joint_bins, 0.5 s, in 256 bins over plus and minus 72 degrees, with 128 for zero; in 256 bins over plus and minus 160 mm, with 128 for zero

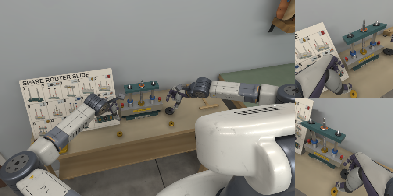R joints 88 42 -104 89 -113 36 -116, 656 -133 123, -3 35 -94, 100 6 -1, 37, tips 15 11 124, 15 83 125, 6 43 74, -10 41 66, -21 40 59. L joints 70 43 -77 89 62 -48 53, 655 139 124, -3 -36 -93, -100 7 0, 37, tips 15 -11 124, 15 -82 126, 6 -44 74, -10 -41 65, -21 -39 59. Torso joints 682. Base. Camera -32 203 890, 69 -21 -70, -26 -97 4

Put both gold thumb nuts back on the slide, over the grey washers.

119 134 125 136 107 125 138 99 128 128 128 128 128 128 128 128 128 128 128 128 128 127 128 120 134 123 136 116 134 131 97 128 128 128 128 128 128 128 128 128 128 129 128 128 128 129 129 128 128 128
